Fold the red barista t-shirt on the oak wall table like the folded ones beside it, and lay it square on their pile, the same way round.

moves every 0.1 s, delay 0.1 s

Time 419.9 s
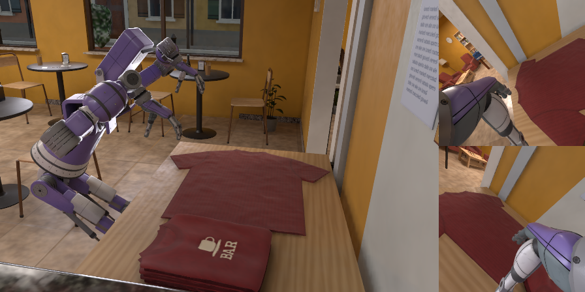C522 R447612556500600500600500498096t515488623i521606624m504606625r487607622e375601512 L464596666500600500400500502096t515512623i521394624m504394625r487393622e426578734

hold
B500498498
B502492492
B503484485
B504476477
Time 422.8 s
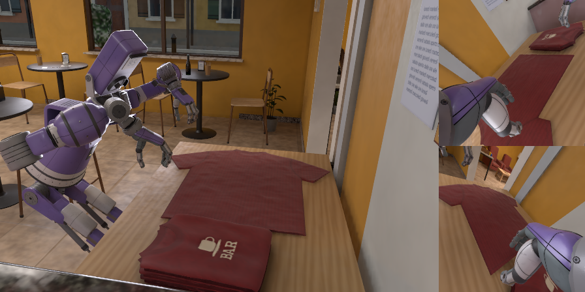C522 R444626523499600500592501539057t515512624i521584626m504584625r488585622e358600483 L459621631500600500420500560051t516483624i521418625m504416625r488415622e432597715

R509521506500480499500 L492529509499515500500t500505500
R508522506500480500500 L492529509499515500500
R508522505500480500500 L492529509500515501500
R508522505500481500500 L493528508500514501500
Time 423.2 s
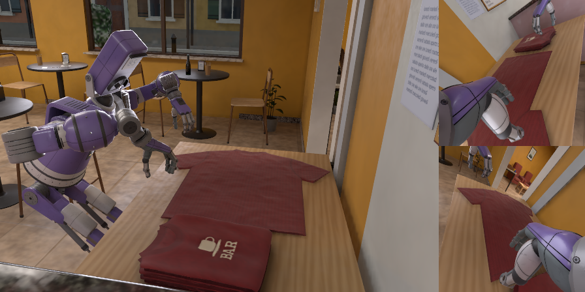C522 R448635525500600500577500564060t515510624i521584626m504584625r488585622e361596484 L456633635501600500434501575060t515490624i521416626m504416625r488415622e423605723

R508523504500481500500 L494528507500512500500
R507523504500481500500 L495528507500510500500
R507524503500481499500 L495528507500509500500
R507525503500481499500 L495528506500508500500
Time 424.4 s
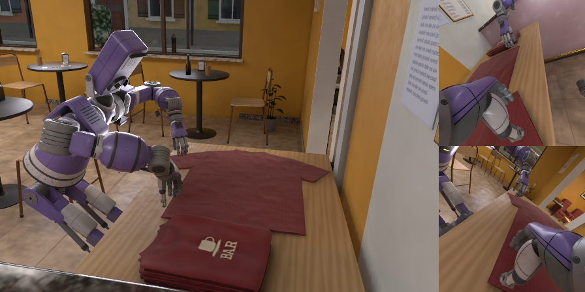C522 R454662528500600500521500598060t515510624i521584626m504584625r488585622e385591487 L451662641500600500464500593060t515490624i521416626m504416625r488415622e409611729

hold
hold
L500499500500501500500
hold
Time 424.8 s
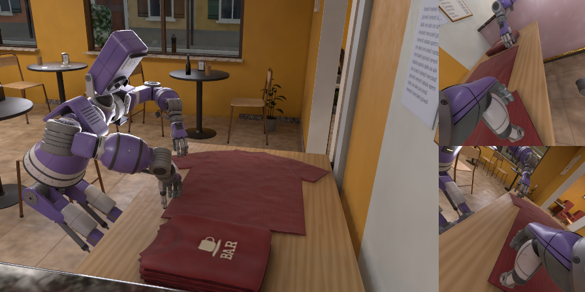C522 R455663528500600500520500598060t515510624i521584626m504584625r488585622e386591488 L451663641500600500464500593060t515490624i521416626m504416625r488415622e409611729

L500500500
hold
R500503500 L500503500
R499506501 L500506500
R499510502 L500510499
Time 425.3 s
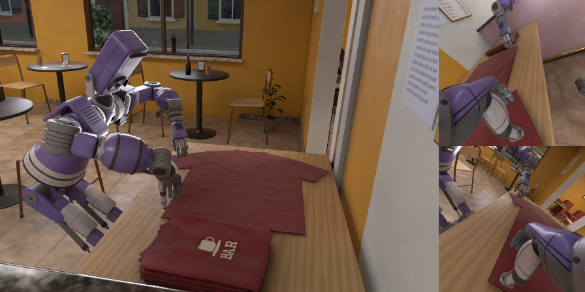C522 R455664528500600500520500598060t515510624i521584626m504584625r488585622e386591488 L451664641500600500465500594060t515490624i521416626m504416625r488415622e409611729

R498512503 L499512499
R498514503 L499514500
R498514502 L500514500
R499511502 L500511500
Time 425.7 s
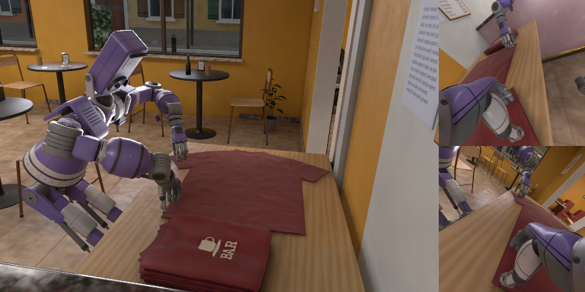C522 R454669529500600500520500598060t515510624i521584626m504584625r488585622e387593488 L451669641500600500465500594060t515490624i521416626m504416625r488415622e409612729

R499508501 L500508500
R500504501 L500504500
hold
hold
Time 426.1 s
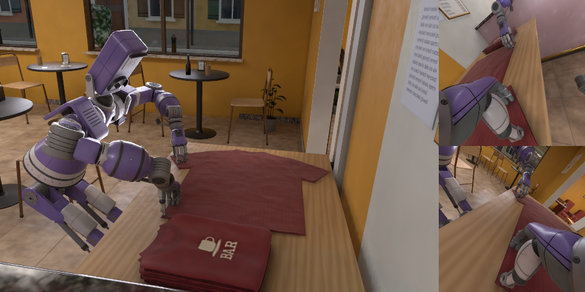C522 R454672529500600500520500598060t515510624i521584626m504584625r488585622e388594488 L451672641500600500465500594060t515490624i521416626m504416625r488415622e410613729

hold
R500501500 L500501500
R500502500 L500502500
L500502500
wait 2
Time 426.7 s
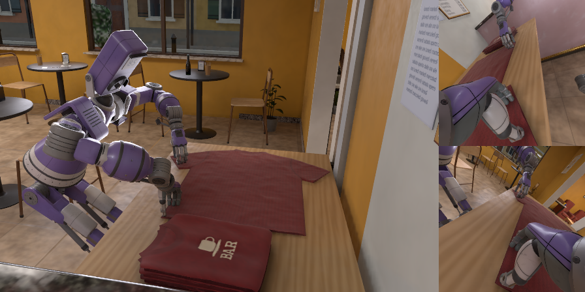C522 R454672530500600500520500598060t515509624i521584626m504584625r488585622e388594488 L451672641500600500465500594060t515490624i521416626m504416625r488415622e410613729

R500501500 L500501500
R500502500 L500502500
Rm500501500
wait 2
R500502501t500506500i500496499m500495500r500495500 Lt500494500i500504499m500505500r500505500
Li500504500
R501502502i500495500r500495500 Li500505500r500505500
R501502503t500505500i500495500m500495500r500495500 Lt500495500i500505500m500505500r500505500
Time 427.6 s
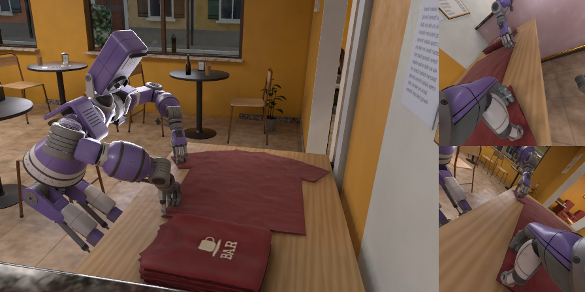C522 R454672530500600500520500598053t515513624i521581625m504581625r488581622e388594488 L451672641500600500465500594053t515487624i521419625m504419625r488420622e410613729

R500502503i500495500r500495500 Li500505500r500505500
R500502502500499500500t500504500i500495500m500496500r500495500 Lt500496500i500505500m500505500r500505500
R500502502t501504500i500496500m500496500r500495500 Lt500496500i500505500m500505500r500505500
R500502503500500500500t501504500i500496500m500496500r500495500 Lt500496500i500505500r500505500
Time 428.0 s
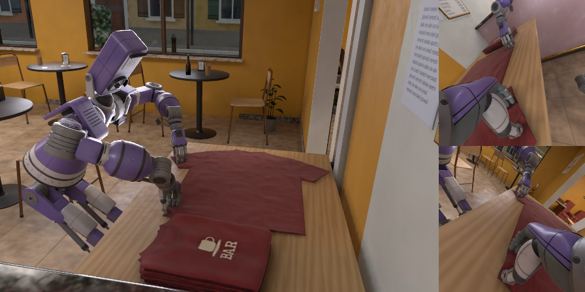C522 R454672531500600500519500598045t515516624i521575625m504577625r488575622e389594488 L451672641500600500465500594045t515484624i521424625m504424625r488426622e410613729

R500502503t500504500i500496500m500496500r500495500 Lt500496500i500505500m500505500r500505500
R500502503t500505500i500496500m500496500r500495500 L500502500t500495500i500505500m500505500r500505500
R500502503i500496500m500496500r500495500 Lt500495500i500505500m500505500r500505500
R500502503t500505500i500496500m500496500r500495500 Lt500495500i500505500m500505500r500505500
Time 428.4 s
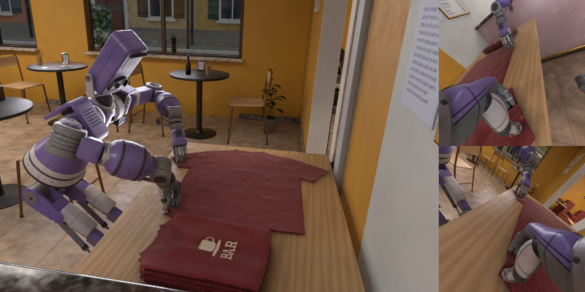C522 R454672532500600500519500598037t514519624i521570625m504572625r488568622e389594488 L451672641500600500465500594036t515481624i521429626m504429625r488432622e410613729

R500502503t501505500i500496500m500496500r500495500 Lt500495500i500506500m500505500r500505500
R500502503t501505500i500496500m500496500r500495500 Lt500495500i500506500m500505500r500505500
R501502503t501506500i500496500m500496500r500495500 Lt500495500i500506500m500505500r500505500
Rt500506500i500496500m500496500r500495500 Lt500494500i500507500m500505500r500505500
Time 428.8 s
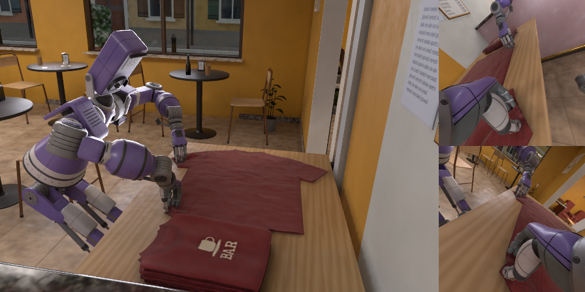C522 R454672533500600500520500598029t515522625i521565625m504568625r488562622e390593488 L451672641500600500465500594027t515476625i521435626m504434625r488438622e410613729

R500502502t500506500i500496500m500496500r500495500 Lt500494500i500507500m500505500r500505500
R500502503t500506500i500496500m500496500r500494500 Lt500494500i500508499m500505500r500505500
R500502503t501506500i500495500m500495500r500494500 Lt500494500i500509499m500506500r500505500
R500502503t501507500i500495500m500495500r500494500 Lt500494499i500508499m500506499r500506500
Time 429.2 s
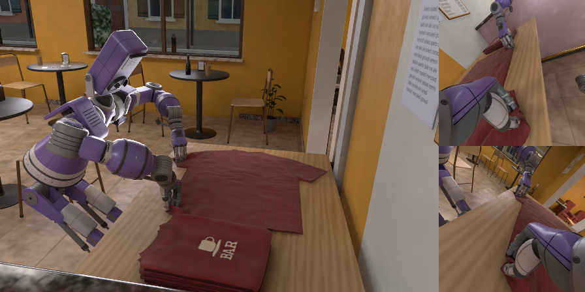C522 R455672534500600500519500598018t514528625i521560625m504563625r488555622e390593489 L451672641500600499465501594014t515470625i521442626m504440626r488445622e410613729

Rt500507500i500495500m500495500r500494500 Lt500493499i500507499m500506499r500506500
Rt500507500i500495500m500495500r500495500 Lt500493500i500507499m500505500r500506500
R500503500t500507500i500495500m500495500 Li500507499m500505500
Rt500508500i500494500m500495500 Lt501494500m500505500
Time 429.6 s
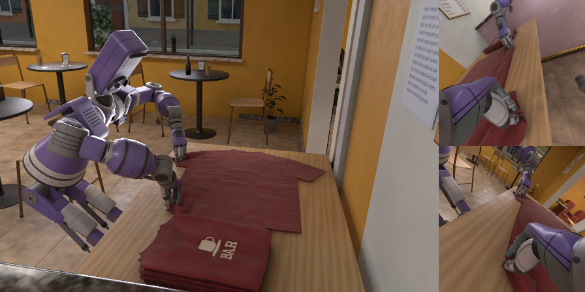C522 R455672535500600500519500598007t515534625i521554626m504558626r488548622e391593489 L451672641500600500465501594003t514465625i521447626m504446626r488452622e410613729

Rt500505499i500494499m500494500 Lt501497499m500506499
Rt500503498i500494498m500494499 Lt501495499i500503499m500505499
Ri500494498m500493499 Lt502482494i499510496m501505497
Ri500497499m500493499 Lt503469488i498517493m501508495
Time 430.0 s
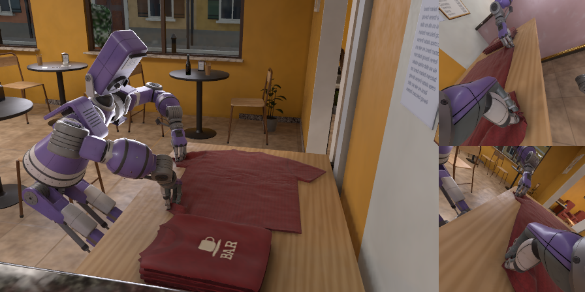C522 R455672535500600500519500598002t515535625i521551626m504553626r488548622e391593489 L451672641500600500465501594002t515465626i521448626m504449626r488453622e410613729

R500503499t501511497i499495498m500498498 Lt505461481i497522489m501511493
Rt503524492i498488495m501496496 Li497523489m501511494
Rt504535485i498482492m501492495 L500502500
R500500499t505536483i498479490m501490495 L500499500
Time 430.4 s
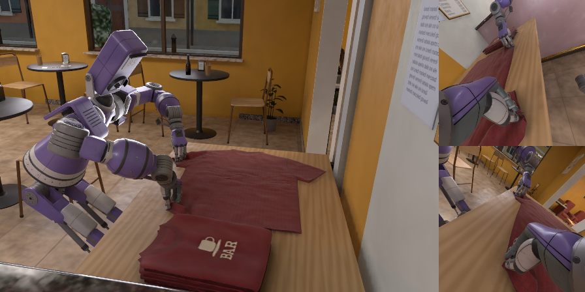C522 R455672535500600500519500598000t515537625i521551626m504552625r488547622e391593489 L451672641500600500465500594000t515463625i522448626m505448626r488453622e410613729

R500497499 L500494500
R501493500t505535482m501489494 L502487500
R502490500 L504481500
R504487500 L509474499m499512494
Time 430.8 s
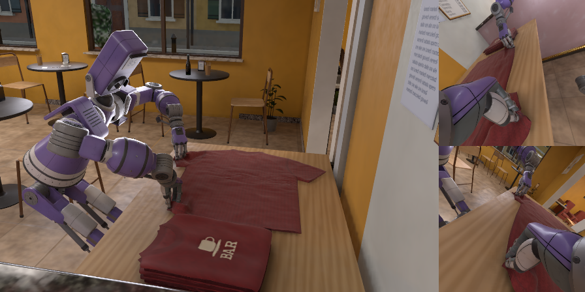C522 R455670535500600500519500598000t514538625i520552626m505553626r488548622e390593489 L452668641500600500465500594000t515463625i522448626m506448626r488453622e410613729

R506486499500501500500 L513471498e511493497
R509485498 L517469497500501500500
R509486498 L519470496
R511486499 L522472496
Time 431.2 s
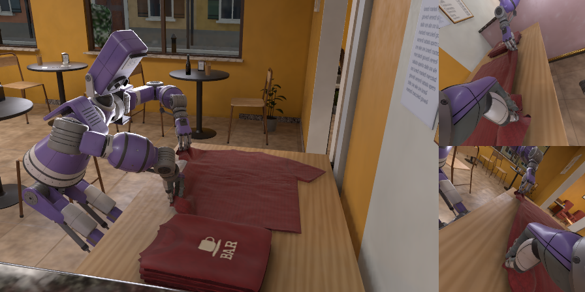C522 R458664534500600500520500598000t514538625i520552626m505553626r488548622e391591489 L457656640500600500465500594000t515462625i522448626m504450625r488453622e413610728

R512486499500501500500 L525473496i497524489
R513488498 L526475496500501500500
R513489498 L527477495
R514490498 L530479495
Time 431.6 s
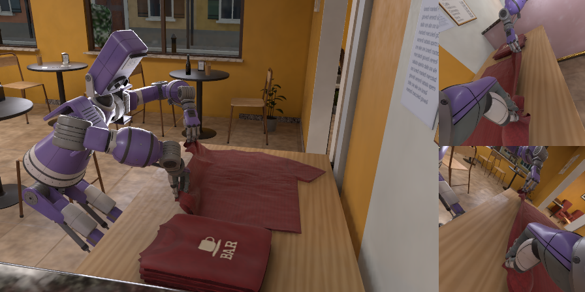C522 R463659533500600500521500598000t514538625i520552626m505553626r487548622e393589491 L468645638500600500466500594000t515462625i521448626m504451625r488453622e422609724

R515491498500501500500 L531481495t505463482
R515492497 L531483495
R515493497 L531486495500501499500e521492484
R513495498 L528490495e518495486
